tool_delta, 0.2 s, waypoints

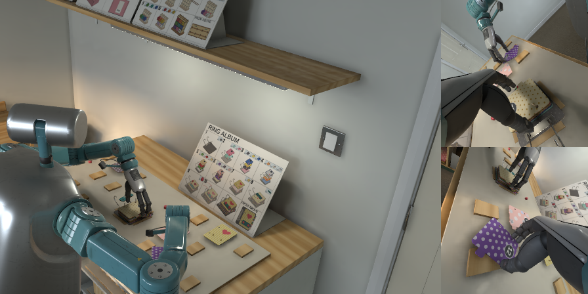R -72 971 1176, 8 100 -5, -9 6 99, 54, tips 15 14 124, 21 84 126, 4 82 125. L -237 953 1396, 0 100 0, -70 0 72, 88, tips 15 4 124, 21 -99 125, 4 -98 125. Base. Camera 1005, 3 44 90, 100 -8 0

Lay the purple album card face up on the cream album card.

R500500500500500500484t501511499i500492499m500499500 L499500496t500500500i500500500m500500500 B500500500
